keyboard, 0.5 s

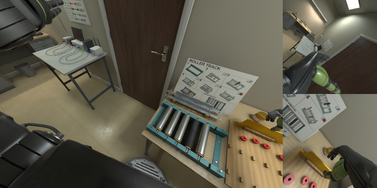R 697 485 212, 23 97 -9, 49 -4 87, 44, tips 15 17 125, 24 76 125, 7 77 125, -10 40 66, -22 39 59. L -198 3 377, 47 -3 88, 88 2 -47, 96, tips 15 12 123, 21 -106 124, 4 -106 125, -13 -107 122, -28 -104 102. Base. Head 20 48. Camera 625, 0 75 66, 100 0 0

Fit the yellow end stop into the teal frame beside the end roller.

R> d15 r1 w1 k2 e4 j1 x1
